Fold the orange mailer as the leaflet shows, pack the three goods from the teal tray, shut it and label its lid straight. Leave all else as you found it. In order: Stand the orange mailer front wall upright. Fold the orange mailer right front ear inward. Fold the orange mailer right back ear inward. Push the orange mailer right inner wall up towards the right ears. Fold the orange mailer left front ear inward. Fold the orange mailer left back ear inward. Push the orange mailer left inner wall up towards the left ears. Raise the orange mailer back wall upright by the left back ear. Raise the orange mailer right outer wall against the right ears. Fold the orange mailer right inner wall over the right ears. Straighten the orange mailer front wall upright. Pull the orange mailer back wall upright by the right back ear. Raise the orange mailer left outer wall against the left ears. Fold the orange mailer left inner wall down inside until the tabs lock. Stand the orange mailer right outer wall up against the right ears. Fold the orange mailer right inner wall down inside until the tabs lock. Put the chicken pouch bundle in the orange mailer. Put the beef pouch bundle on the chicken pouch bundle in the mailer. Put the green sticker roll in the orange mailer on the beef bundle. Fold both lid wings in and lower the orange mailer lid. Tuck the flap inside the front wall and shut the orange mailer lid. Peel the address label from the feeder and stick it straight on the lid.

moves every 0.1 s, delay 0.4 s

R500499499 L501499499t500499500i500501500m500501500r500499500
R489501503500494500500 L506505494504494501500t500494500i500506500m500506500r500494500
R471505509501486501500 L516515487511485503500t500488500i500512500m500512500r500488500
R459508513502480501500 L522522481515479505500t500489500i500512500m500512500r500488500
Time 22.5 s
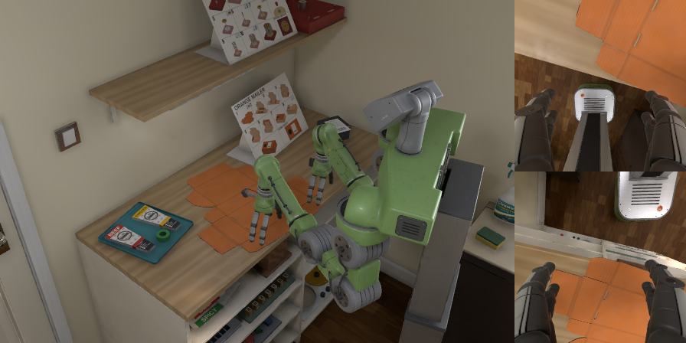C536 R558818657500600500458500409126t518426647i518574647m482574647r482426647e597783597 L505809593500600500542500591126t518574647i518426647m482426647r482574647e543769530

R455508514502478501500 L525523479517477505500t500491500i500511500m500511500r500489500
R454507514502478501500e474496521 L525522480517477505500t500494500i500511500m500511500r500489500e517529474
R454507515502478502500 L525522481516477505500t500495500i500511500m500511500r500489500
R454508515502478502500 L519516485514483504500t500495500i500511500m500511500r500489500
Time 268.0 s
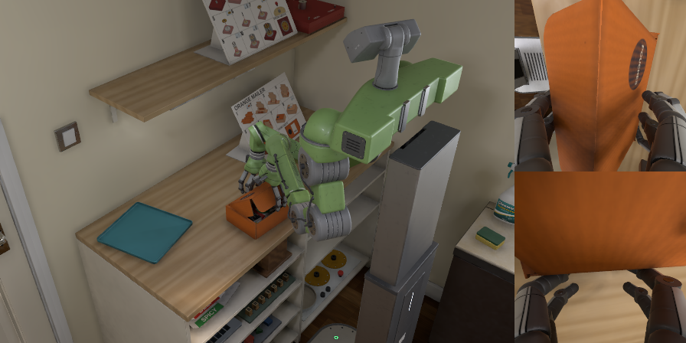C536 R492832676491599490433486427070t519457647i518543647m482543646r482458646e565776644 L507813641487598512428482566121t518569647i518432647m482431646r482569647e538772563

hold
L501498499499500499500t500497500i500503500m500504500r500497500
L503495496498501498500t500491500i500509500m500510500r500491500
L504491493498501497500t500489500i500512500m500513500r500488500
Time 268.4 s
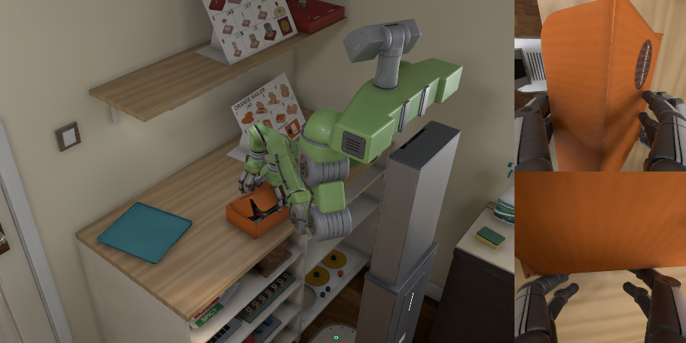C536 R492832676491599490433486427070t519457647i518543647m482543646r482458646e565776644 L507813640487598512427482567122t518569647i518431647m482431646r482569647e538772562

L504487493497501497500t500491500i500511500m500513500r500488500
L502485496496501497500t500506500i500510500m500500501r500501500
L499485501496500497500t500498502i500508502m500510502r500490502
L496489504497500496500i500507502m500511502r500489502
L495497505497500497500t500489501i500510501m500516500r500484501
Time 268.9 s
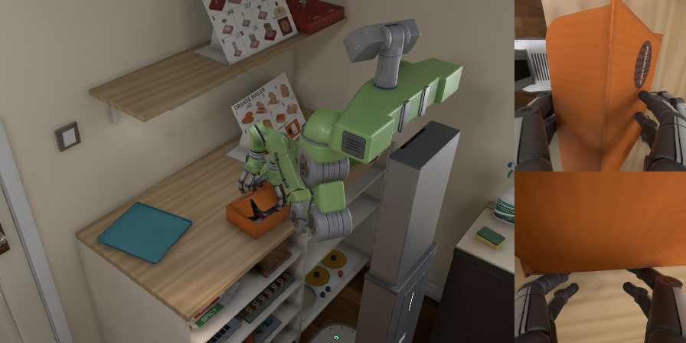C536 R492832676491599490433486427070t519457647i518543646m482543646r482458646e565776644 L508810639490599510428486568104t518560647i518441647m482441646r482560647e538770562

L496506503498500498500t500490500i500512500m500514500r500484500
L498511502t500491500i500512499m500514499r500483500
L499514501t500492500i500512499m500514499r500482500
L498517501t500492500i500512499m500515499r500482500
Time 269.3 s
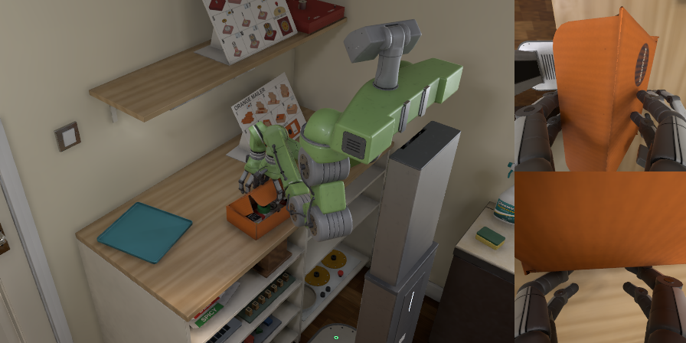C536 R492832676491599490433486427070t519457647i518543646m482543646r482458646e565776644 L508806639494600506427492568096t518560648i518448648m482448648r482555648e536766566

L497519502t500491501i500512500m500515500r500482501
L496520503496500497500t500491501i500513500m500516499r500481501
L496519503496500497500t500493501i500510500m500513500r500484502
Ri500500501 L496516503496500497500t500497500i500502500m500505500r500490502
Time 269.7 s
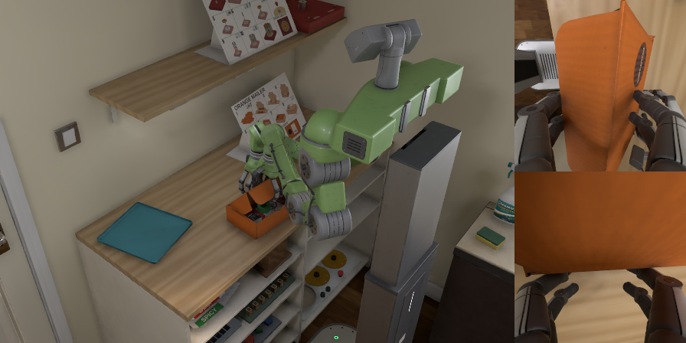C536 R492831676490599490433486427070t519457647i518543646m482543646r482458646e565776644 L506806641493599507428490568084t518554647i518454647m482454647r482552646e535767568

L497513502496500497500t500501500i500496500m500498500r500495502
Lt500503500i500492500m500494500r500498502
L501506498t500505500i500492500m500494500r500500501
Ri500500499 Lt500504500i500493500m500496500r500501501
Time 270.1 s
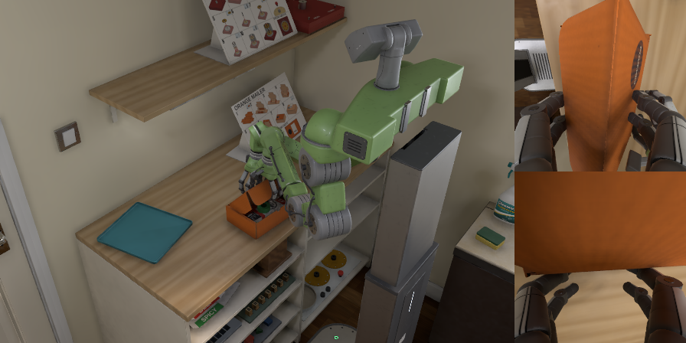C536 R492832676491599490433486427070t519457647i518543646m482543646r482458646e565776644 L504810643491599509428487568077t518552648i518460647m482459647r482549645e535769568

Lt500504500i500495500m500497500
Lt500501500i500498500m500499500r500498501
L500502499t500497500i500505500m500506500r500492501
Lt500491501i500512500m500514500r500485501
